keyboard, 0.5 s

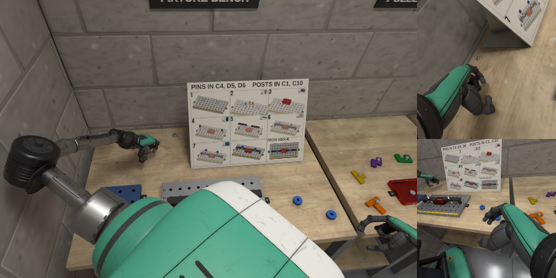R 497 732 331, -69 72 -1, -2 -1 100, 42, tips 15 18 124, 24 75 126, 6 75 125, -10 40 66, -21 39 60. L -214 842 717, 0 100 0, -52 0 -85, 20, tips 16 -21 106, 17 -70 107, 6 -44 73, -10 -40 66, -21 -39 59. Base. Camera 888, 3 71 70, 100 -4 0

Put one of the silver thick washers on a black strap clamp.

L> a41 f26 w76 e1 z2 thumb 0 4 2 index -1 -6 2 middle 0 0 1 ring 0 0 1 little 0 0 1
